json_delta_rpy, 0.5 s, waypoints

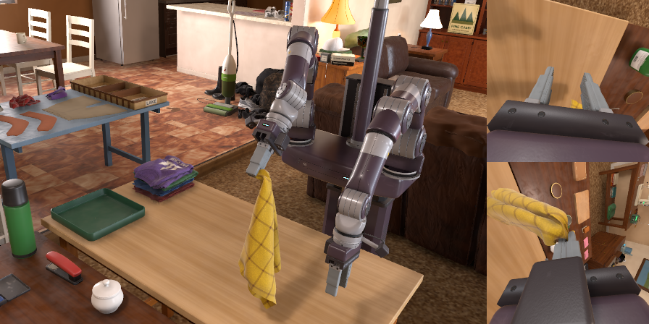R 577 -7 1229, 70 3 -71, 71 1 70, 3. L 514 224 964, 14 0 -99, 99 -1 14, 47. Base. Camera 1432 581 1711, -74 -54 -40, -60 80 5

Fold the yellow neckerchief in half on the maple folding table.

{"right": {"position": {"x": 0.0, "y": -0.1, "z": -0.2}}, "left": {"position": {"x": 0.1, "y": 0.1, "z": -0.1}}}
